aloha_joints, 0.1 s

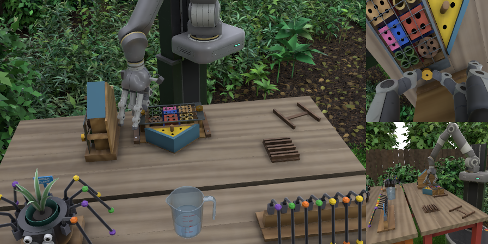R joints 51 27 -28 121 11 42 -41, 174 -438 106, 1 0 -100, 43 -90 1, 21, tips 0 -23 175, 30 102 174, 0 21 178, -30 96 176. Torso joints 764. Base. Camera 1219 -1091 863, -64 53 -56, 65 76 -4
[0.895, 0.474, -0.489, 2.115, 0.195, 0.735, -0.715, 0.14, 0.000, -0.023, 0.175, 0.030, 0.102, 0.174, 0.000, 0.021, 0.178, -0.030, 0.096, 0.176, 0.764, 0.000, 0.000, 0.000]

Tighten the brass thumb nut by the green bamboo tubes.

[0.884, 0.472, -0.497, 2.118, 0.185, 0.733, -0.703, 0.04, 0.000, -0.014, 0.172, 0.030, 0.107, 0.171, 0.000, 0.005, 0.172, -0.030, 0.095, 0.176, 0.764, 0.000, 0.000, 0.000]
